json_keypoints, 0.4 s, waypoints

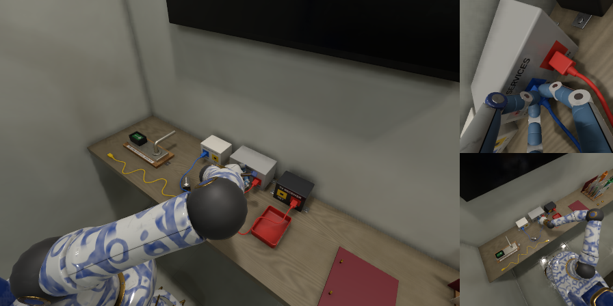R 654 -28 55, 77 2 -63, -63 -2 -77, 4, tips 0 -3 141, 13 4 145, -13 4 145. Base. Camera 126 -352 705, 61 45 -65, 62 -79 2
{"arm": {"points": [561.3, -30.4, 131.5, 661.5, -28.1, 64.5, 646.4, -28.6, 46.1], "thumb": [0.0, -2.5, 140.6], "index": [13.3, 4.1, 144.7], "middle": [-12.6, 3.8, 144.6]}, "base": [0.0, 0.0, 0.000]}

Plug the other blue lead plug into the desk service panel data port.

{"arm": {"points": [562.2, -28.5, 131.4, 663.9, -26.1, 66.0, 645.6, -26.6, 43.9], "thumb": [0.0, -5.4, 140.9], "index": [15.9, 5.6, 145.0], "middle": [-15.1, 5.3, 144.8]}, "base": [-0.4, -0.1, -0.001]}
